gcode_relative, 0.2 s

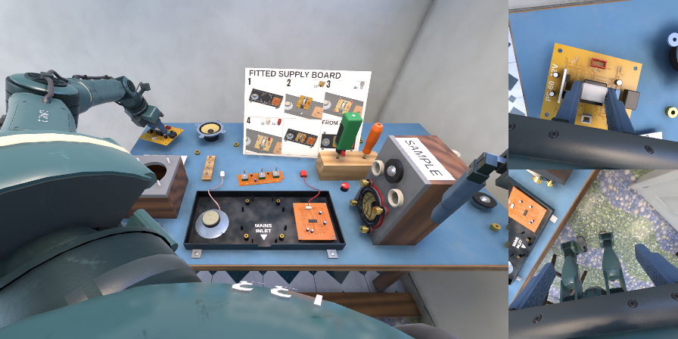R 351 -91 307, 0 0 -100, 0 -100 0, 110. L 387 771 65, 38 13 -92, 32 -95 0, 32. Base. Head 40 45. Camera 92 52 524, 55 45 -70, 64 -77 0

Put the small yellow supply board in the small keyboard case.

T2 G91 G1 X0.2 Y-1.8 Z45.4 A0.1 B0.0 C-4.6 S0.0
